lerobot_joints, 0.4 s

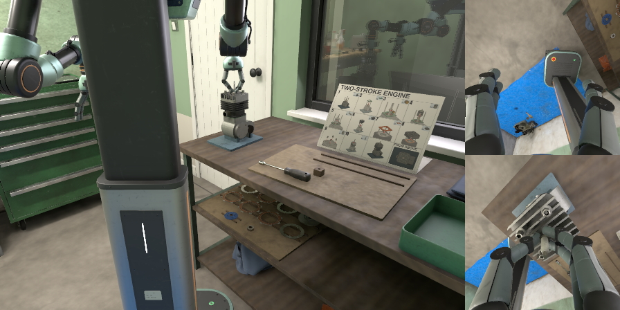R joints 38 -3 60 -3 -97 84, 636 -222 252, 0 0 -100, 12 -99 0, 2, tips 0 -11 144, 12 8 145, -12 9 146. L joints -30 11 135 11 -103 98, 277 251 241, 0 0 -100, 0 -100 0, 126, tips 0 75 145, 12 -74 147, -12 -74 147. Torso joints 943. Base. Camera -784 -250 540, 92 3 -40, 2 -100 -2
{"right_j1.pos": 38.5, "right_j2.pos": -2.8, "right_j3.pos": 60.0, "right_j4.pos": -2.6, "right_j5.pos": -97.4, "right_j6.pos": 84.2, "right_grip.pos": 2, "right_thumb_x.pos": 0.0, "right_thumb_y.pos": -10.6, "right_thumb_z.pos": 144.3, "right_index_x.pos": 11.5, "right_index_y.pos": 7.8, "right_index_z.pos": 145.0, "right_middle_x.pos": -11.5, "right_middle_y.pos": 9.0, "right_middle_z.pos": 145.6, "left_j1.pos": -29.8, "left_j2.pos": 11.3, "left_j3.pos": 134.9, "left_j4.pos": 10.6, "left_j5.pos": -103.2, "left_j6.pos": 98.2, "left_grip.pos": 100, "left_thumb_x.pos": 0.0, "left_thumb_y.pos": 75.1, "left_thumb_z.pos": 145.5, "left_index_x.pos": 11.5, "left_index_y.pos": -74.1, "left_index_z.pos": 146.5, "left_middle_x.pos": -11.5, "left_middle_y.pos": -74.1, "left_middle_z.pos": 146.5, "t1.pos": 942.5, "forward.pos": 0.0, "left.pos": 0.0, "turn_left.pos": 0.0}

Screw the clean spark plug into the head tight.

{"right_j1.pos": 38.4, "right_j2.pos": -2.8, "right_j3.pos": 60.1, "right_j4.pos": -2.5, "right_j5.pos": -97.6, "right_j6.pos": 84.5, "right_grip.pos": 8, "right_thumb_x.pos": 0.0, "right_thumb_y.pos": -15.9, "right_thumb_z.pos": 143.8, "right_index_x.pos": 11.5, "right_index_y.pos": 12.5, "right_index_z.pos": 144.6, "right_middle_x.pos": -11.5, "right_middle_y.pos": 13.7, "right_middle_z.pos": 145.7, "left_j1.pos": -29.8, "left_j2.pos": 11.3, "left_j3.pos": 135.0, "left_j4.pos": 10.6, "left_j5.pos": -103.2, "left_j6.pos": 98.2, "left_grip.pos": 100, "left_thumb_x.pos": 0.0, "left_thumb_y.pos": 75.1, "left_thumb_z.pos": 145.5, "left_index_x.pos": 11.5, "left_index_y.pos": -74.1, "left_index_z.pos": 146.5, "left_middle_x.pos": -11.5, "left_middle_y.pos": -74.1, "left_middle_z.pos": 146.5, "t1.pos": 942.7, "forward.pos": 0.0, "left.pos": 0.0, "turn_left.pos": 0.0}
